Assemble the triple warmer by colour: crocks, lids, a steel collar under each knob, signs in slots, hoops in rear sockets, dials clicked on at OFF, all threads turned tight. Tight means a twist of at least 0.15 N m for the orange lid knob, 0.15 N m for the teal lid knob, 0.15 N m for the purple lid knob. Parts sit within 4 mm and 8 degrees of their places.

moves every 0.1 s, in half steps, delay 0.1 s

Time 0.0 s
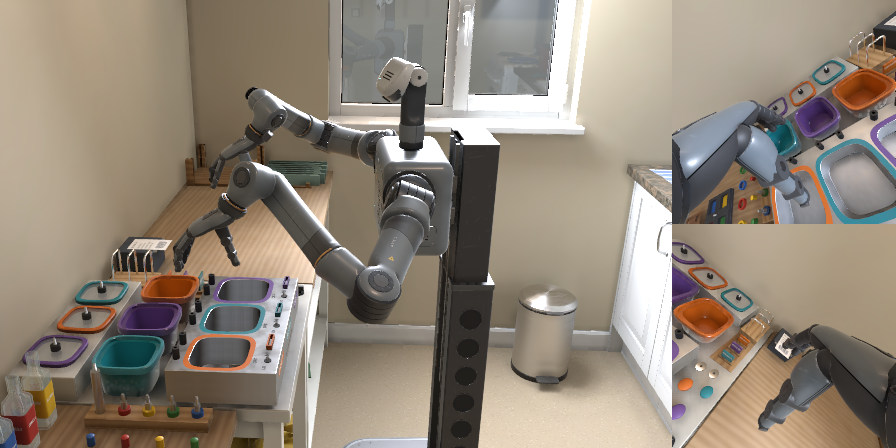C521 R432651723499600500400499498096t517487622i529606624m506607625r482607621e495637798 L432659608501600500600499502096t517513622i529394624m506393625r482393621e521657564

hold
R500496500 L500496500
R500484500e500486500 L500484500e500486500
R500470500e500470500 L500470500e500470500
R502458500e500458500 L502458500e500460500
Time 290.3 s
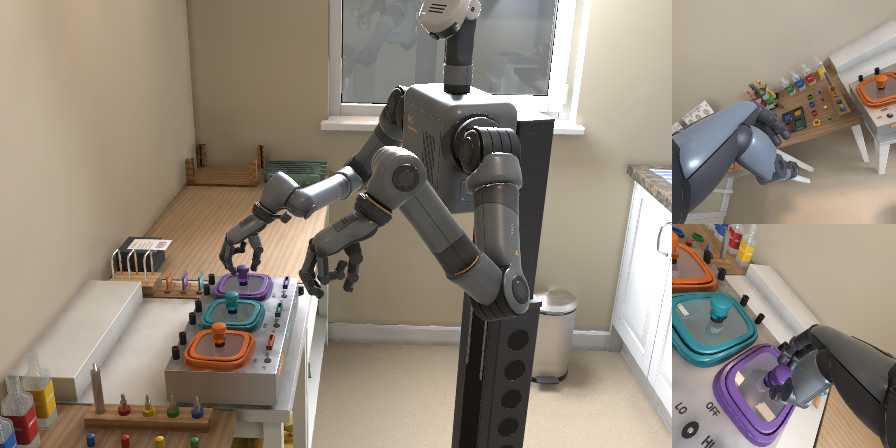C521 R444684658499600499411499455034t517521624i526572625m506572625r487540566e517640745 L501629517501600501596499527036t517480624i526427624m506427624r487460567e578647546

R498498502498398500500
R497498504498400500500
R497498504498400500500
R496498501498400500500
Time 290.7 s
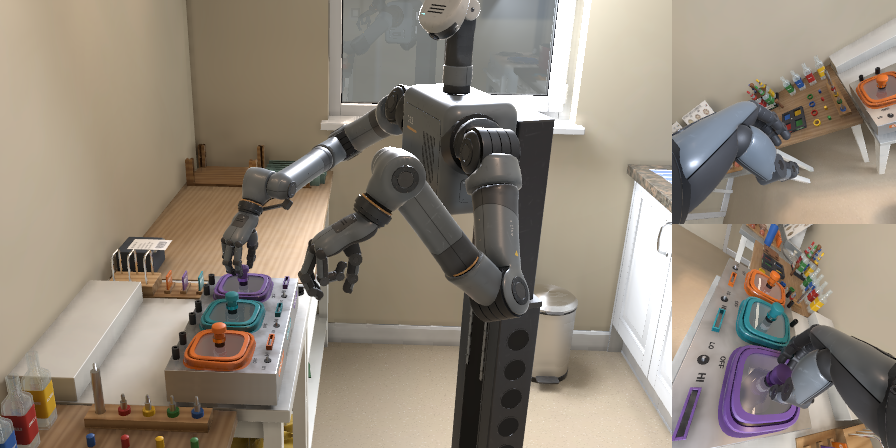C521 R444685658499600500467499405034t517521624i526572625m506572625r487540567e505624749 L501629517501600501596499527036t517480624i526427624m506427624r487460567e578647545

R498496498498396498500
R499496496500392498500
R499496496500388498500
R499498496500388498500t500505500i500496500m500496500
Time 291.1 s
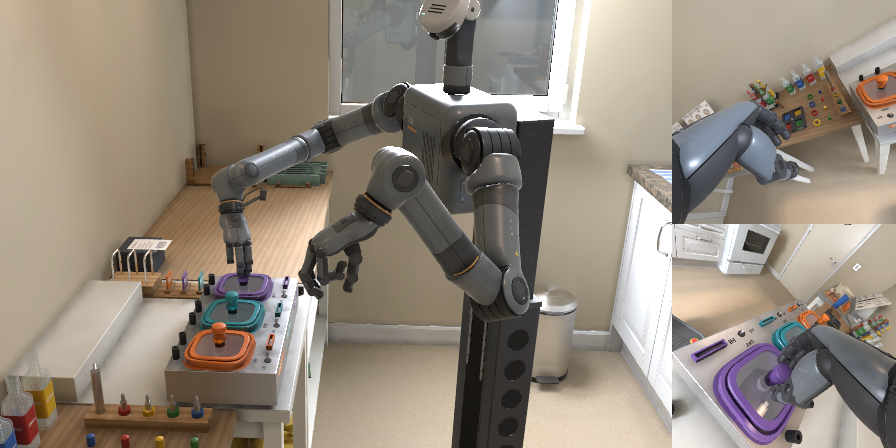C521 R443685658498600500543500410035t517521624i526573625m506572625r487540567e492622736 L501629517501600501596499527036t517480624i526427624m506427624r487460567e578647545

R498498498500388498500t500506500i499494500m500495500
R500496498500410498500t500506500m500495500
R500498498500490500500t500505500i500499500m500495500
R502498500502566500500t500503499i500498499m500499499
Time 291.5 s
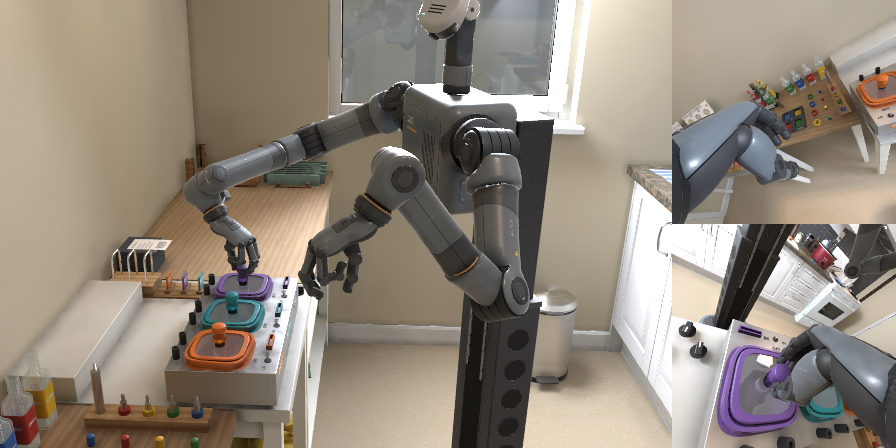C521 R442685657499600499587501451025t517526624i526569625m506567625r487540567e485622723 L501630516501600501596499527036t517480624i526427624m506427624r487460567e578647545

R503500507500602500500t500505498i500497499m500499499r500500497
R503500505498610500500i500496499e555502591
R504498503498612500500t502507499i500495500m500497500r500500497
R504500501500610500500t502506499r500500497
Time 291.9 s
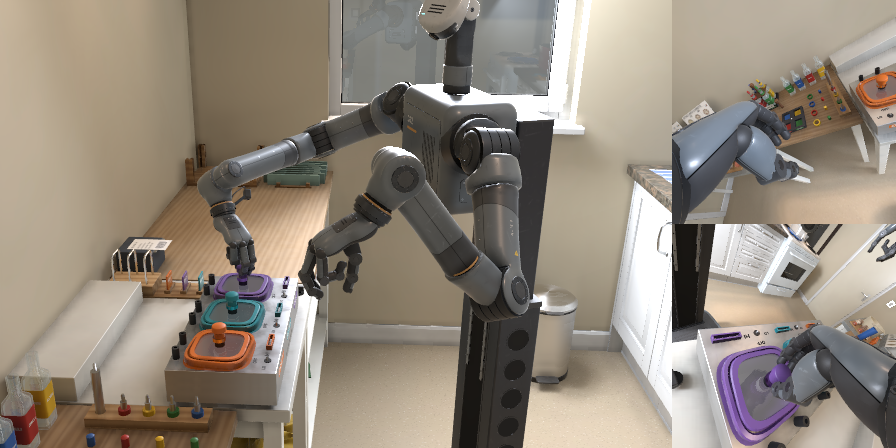C521 R443685658499600499527500404024t516527623i525569625m506567624r487540564e496622742 L501629517501600501596499527036t517480624i526427624m506427624r487460567e578647545

R504500499500606500500i500495499m500496499r500500497e564514556
R504500499498600500500e568540534
R504500499498600502500
R503500496500600502500t502506499m500498499r500501499
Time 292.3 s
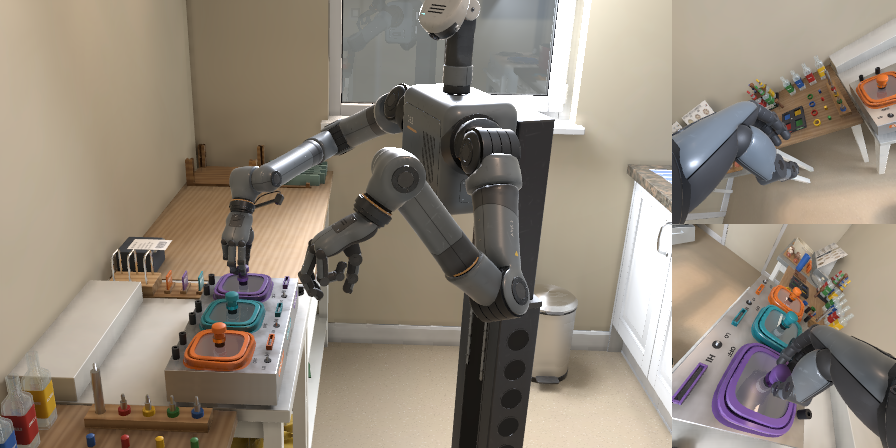C521 R443685658500600499453499412024t516527624i525568625m506566624r487540561e510629750 L501629517501600501596499527036t517480624i526427624m506427624r487460567e578647545

R503500494500604502500e560586467
R503500494500608502500
R501500494500610502500
R501500494500612500500
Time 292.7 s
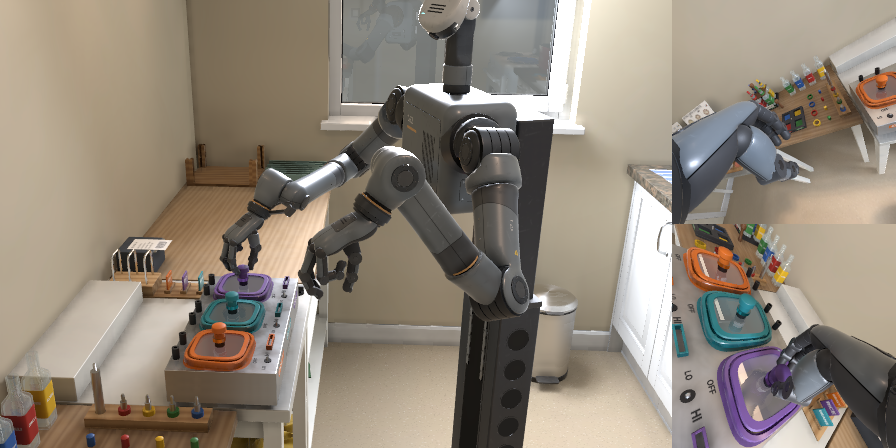C521 R443684658499600498408498461024t516527624i525568625m506566624r487541560e520647739 L501629517501600501596499527036t517480624i526427624m506427624r487460567e578647546

R501500494500612500500t501503500i500498500m500499500
R501500494502608500500t500499500i500501500m500501500e492544392
R501498496502544500500t500499500
R500498498502458500500t500498500i500502500m500502500
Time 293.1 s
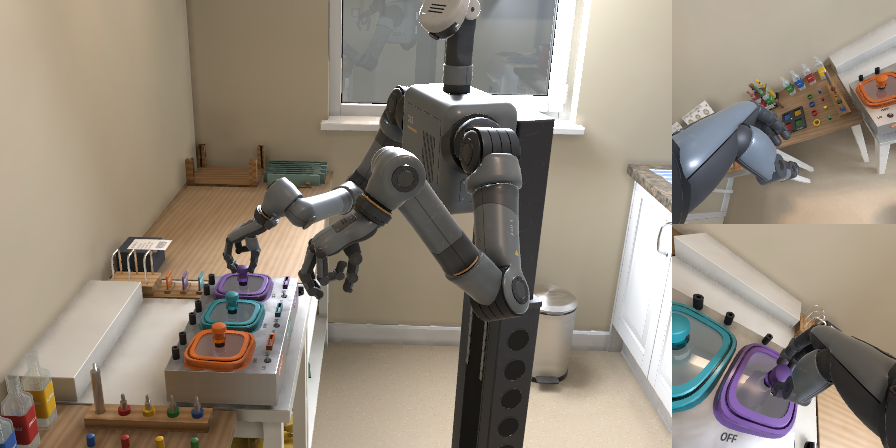C521 R443684657499600497407500536026t516526624i526569625m506568625r487541560e521655722 L501629517501600501596499527036t517480624i526427624m506427624r487460567e578647546

R502500502502406500500t500498500i500502500m500502500
R503500505500392502500t500496500i500504500m500504500e495444600
R501500504500390500500
R500498502500390500500t500497500
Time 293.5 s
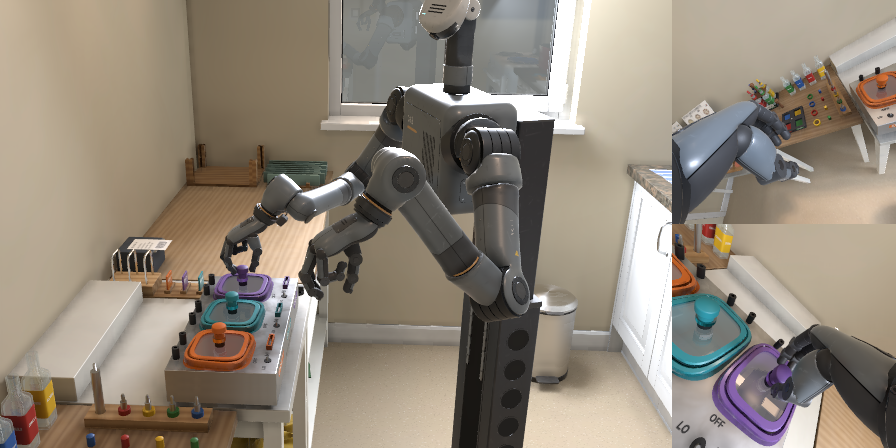C521 R444685658499600499405498470032t516523624i526572625m506571625r487541560e519645741 L502629517501600501596499527036t517480624i526427624m506427624r487460567e578647545

R498496500498394500500r500500501
R496498501498398500500t501499500r500499504
R495500503500400500500r500499505
R495498503500400498500r500499505
